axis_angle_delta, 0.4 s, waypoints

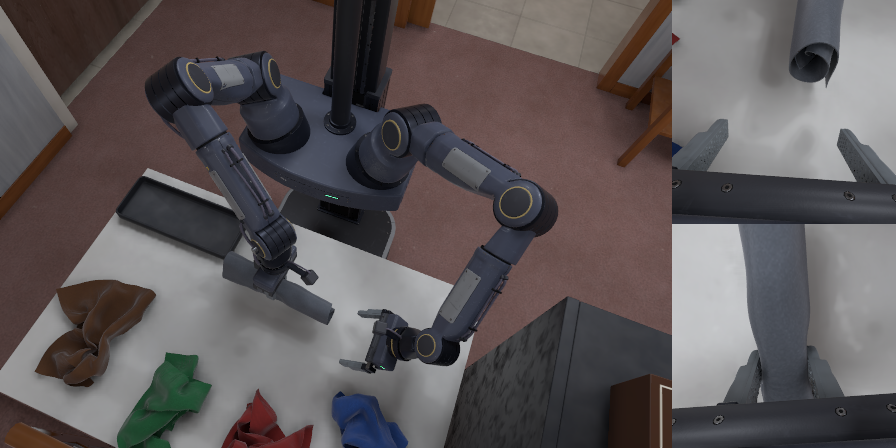R 464 35 891, 7 -1 -100, 99 -8 7, 41. L 500 244 856, 0 -71 -71, -100 0 0, 110. Base. Camera 798 261 1940, -45 -13 -88, -36 93 5

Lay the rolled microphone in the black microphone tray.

right position: 0.0 0.0 0.1; rotation: 0.03 -0.91 0.42 0.1; gripper: 3.1
left position: 0.0 0.0 0.0
base: 0.0 0.0 0.0
